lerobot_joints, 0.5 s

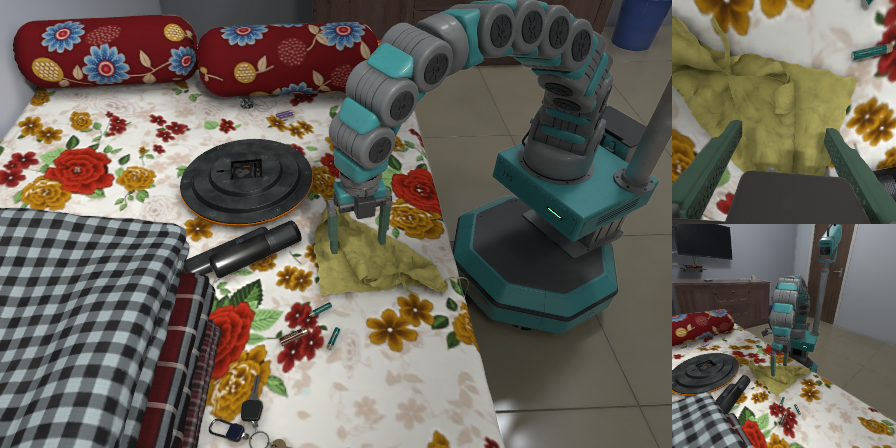R joints -27 14 13 11 -19 30 -67, 679 82 71, 0 0 -100, 97 -26 0, 80. Torso joints 211. Camera 1035 641 771, -34 -62 -70, -87 49 -1
{"j1.pos": -26.6, "j2.pos": 14.5, "j3.pos": 13.0, "j4.pos": 11.1, "j5.pos": -18.6, "j6.pos": 29.6, "j7.pos": -66.8, "grip.pos": 100, "t1.pos": 210.5}

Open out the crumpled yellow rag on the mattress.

{"j1.pos": -26.6, "j2.pos": 14.7, "j3.pos": 13.0, "j4.pos": 11.5, "j5.pos": -18.4, "j6.pos": 28.9, "j7.pos": -68.1, "grip.pos": 76, "t1.pos": 210.5}
